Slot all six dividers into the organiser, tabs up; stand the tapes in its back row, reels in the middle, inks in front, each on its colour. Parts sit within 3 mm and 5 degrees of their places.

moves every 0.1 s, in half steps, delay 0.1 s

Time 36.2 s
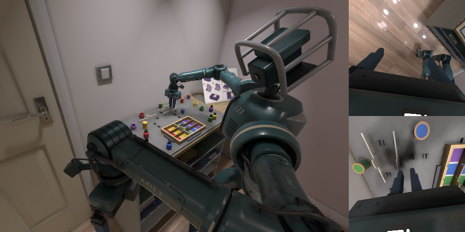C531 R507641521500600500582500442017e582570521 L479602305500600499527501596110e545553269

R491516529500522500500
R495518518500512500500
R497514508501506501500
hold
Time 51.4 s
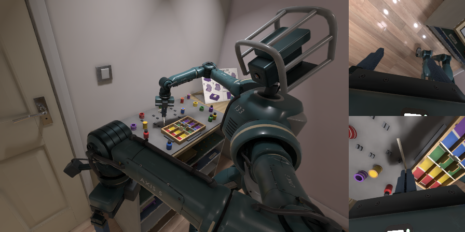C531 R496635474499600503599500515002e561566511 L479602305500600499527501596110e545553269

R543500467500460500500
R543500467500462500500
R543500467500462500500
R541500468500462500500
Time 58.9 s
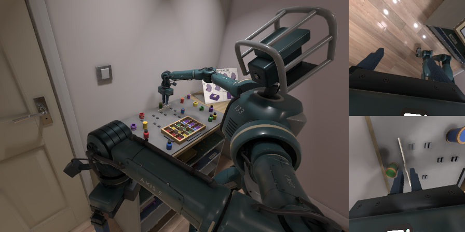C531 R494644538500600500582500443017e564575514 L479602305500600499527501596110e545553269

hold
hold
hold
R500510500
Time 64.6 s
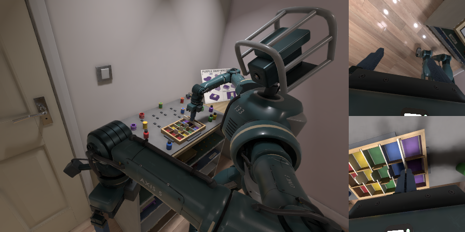C531 R542645485496600504569500572002e606576525 L479602305500600499527501596110e545553269

R501508499499500499500
R500510500497500497500
R500512500497500497500
R499512501497500497500
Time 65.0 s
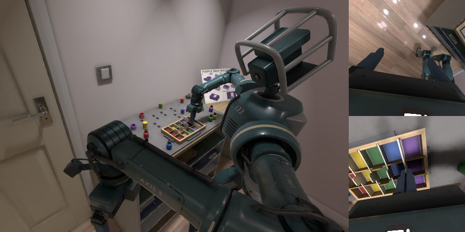C531 R542647485497600502569500572002e606576525 L479602305500600499527501596110e545553269

R499512501497500497500e494494500
R499514501497500497500
R500514500
R500514500
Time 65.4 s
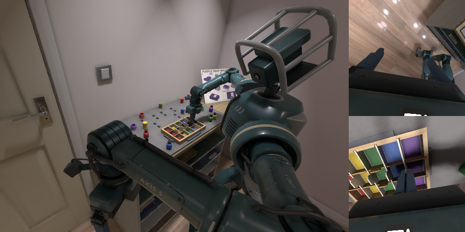C531 R542649485499600501569500572002e604575525 L479602305500600499527501596110e545553269

R500512500
R500512500
R500510500
R500508500
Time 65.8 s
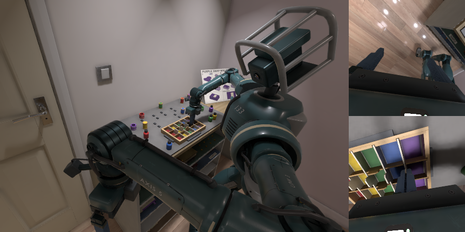C531 R542651485500600501569500572002e603576525 L479602305500600499527501596110e545553269

hold
hold
R500500500500500500500
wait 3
R500500500500500500511
hold
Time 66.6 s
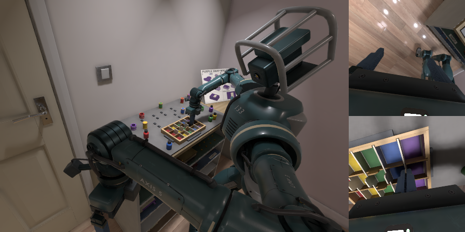C531 R542651485500600501569500572002e603576525 L479602305500600499527501596110e545553269

hold
hold
R500496500
R500488500
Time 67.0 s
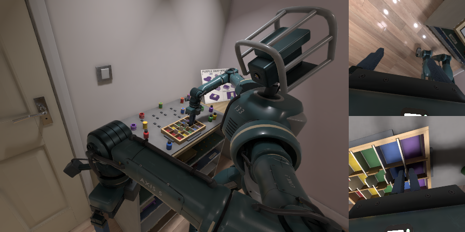C531 R542651485500600501569500572013e603576525 L479602305500600499527501596110e545553269

R500476500
R500464500
R503464506500500500537
R508478517
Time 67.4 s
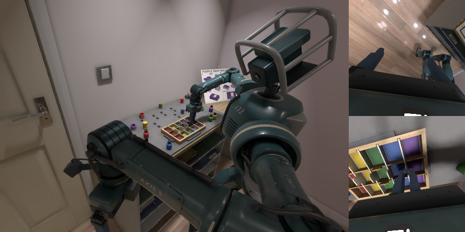C531 R542645485500600501569500572013e605575525 L479602305500600499527501596110e545553269

R517492536500502500500
R525500561500506500500
R534500582500508500500
R539500591500508500500
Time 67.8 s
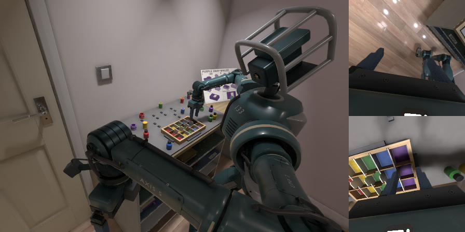C531 R546643496500600501571500570049e614577524 L479602305500600499527501596110e545553269

R541500595500508500500
R541502595500508500500
R541502595500508500500e549520480
R542502597501510499500e539518484
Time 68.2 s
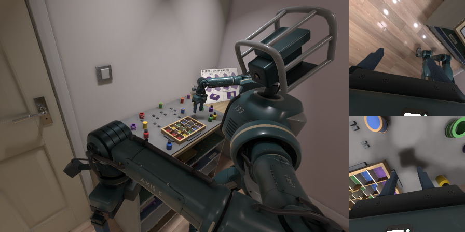C531 R555643517499600500575501566050e629581520 L479602305500600499527501596110e545553269

R541500595500510500500e530514486
R541500593500508500500e520510490
R535502587501506499500
R529512574501506499500
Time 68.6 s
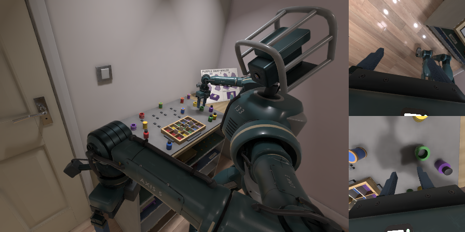C531 R564643537499600499579501561050e637584517 L479602305500600499527501596110e545553269

R520518552
R513518529501504499500
R505514512
R501506504
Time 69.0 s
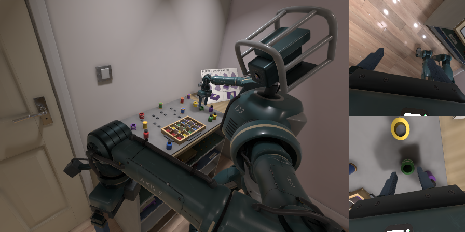C531 R568647547500600500581500558050e637584517 L479602305500600499527501596110e545553269

hold
hold
R499510501
R500518503
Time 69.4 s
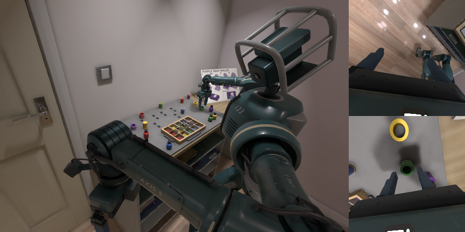C531 R568648548500600500581500558050e637584517 L479602305500600499527501596110e545553269

R500518503
R501514501
R500508500
hold
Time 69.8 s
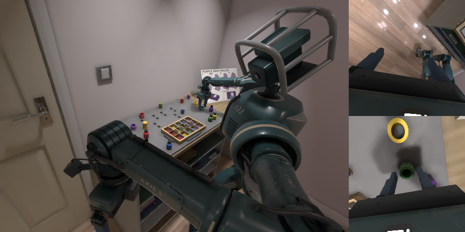C531 R568651548500600500581500558050e636583517 L479602305500600499527501596110e545553269

hold
R500500500500500500460
R500500500500500500460
R500500500500500500460
R500500500500500500462
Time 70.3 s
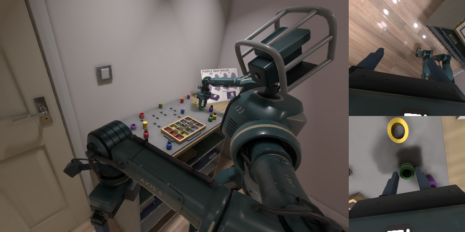C531 R568651548500600500581500558038e636583517 L479602305500600499527501596110e545553269

hold
hold
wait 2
R496488496
R491474487
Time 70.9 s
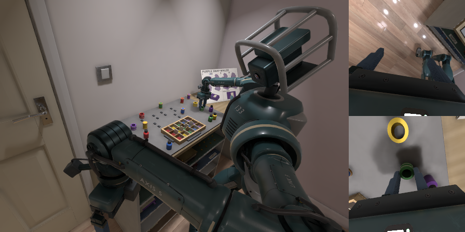C531 R568651548500600500581500558034e636583517 L479602305500600499527501596110e545553269

R477452469
R466436450
R452442432e483500508
R445462421
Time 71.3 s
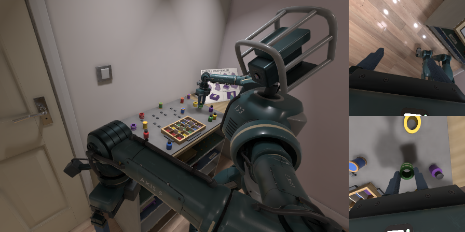C531 R562640539500600501581500558034e635583518 L479602305500600499527501596110e545553269

R439480418
R439494415499498501500
R440500416499498501500
R440500416
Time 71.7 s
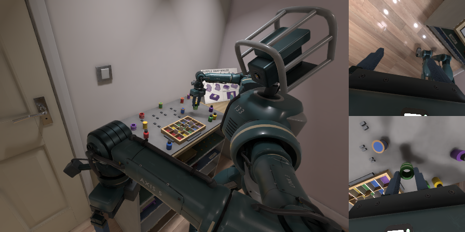C531 R549636521500600500581500559034e627580521 L479602305500600499527501596110e545553269

R440500416
R439500415
R439500415500500500500e411474505
R442500418e408470500
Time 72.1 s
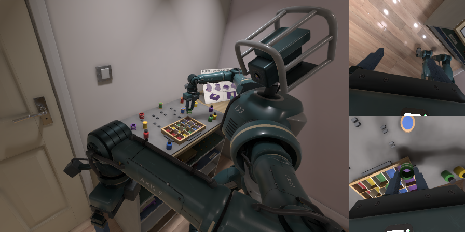C531 R536636503500600500581500559034e611576524 L479602305500600499527501596110e545553269

R443498422
R446500425
R455500438500498500500
R467504454
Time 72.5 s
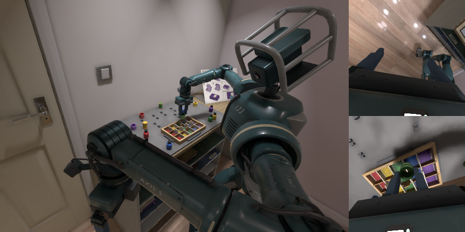C531 R524636486501600500581499559034e591570523 L479602305500600499527501596110e545553269

R480518472
R492530488
R497526497
R500518500
